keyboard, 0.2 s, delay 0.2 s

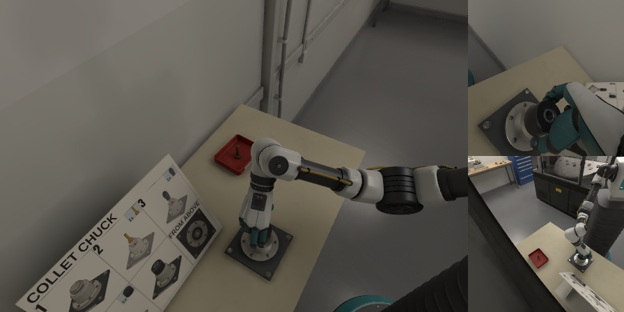R 50 717 345, 0 100 1, -27 1 -96, 65, tips 15 6 124, 24 86 125, 6 87 125, -10 40 66, -22 39 59. Base. Camera 815, -2 76 65, 100 3 0

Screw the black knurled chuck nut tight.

> s1 q10 x12 thumb 0 3 0 index 1 1 0
